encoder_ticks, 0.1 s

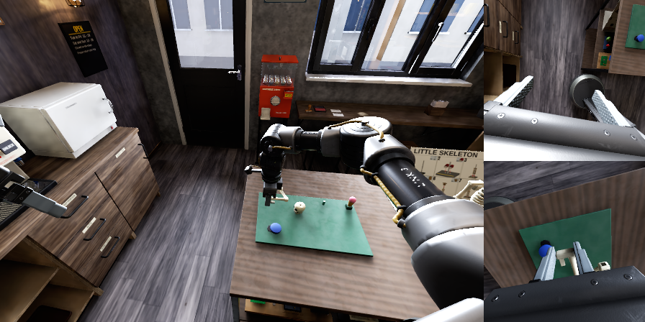R joints 86 26 -107 75 -71 1 72, 593 -256 121, 1 0 -100, 92 -38 1, 33. L joints 144 49 -121 125 -68 24 136, 457 299 442, 23 -13 -96, -50 -86 0, 110. Torso joints 864. Base. Camera 133 -22 731, 75 -20 -63, -26 -97 0
3032,2346,835,2902,1235,2063,2866,33,3690,2602,667,3475,1277,2320,3596,110,864,0,0,2048

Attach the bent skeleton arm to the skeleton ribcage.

3032,2346,836,2902,1234,2062,2866,0,3690,2602,667,3476,1277,2320,3596,110,864,0,0,2047
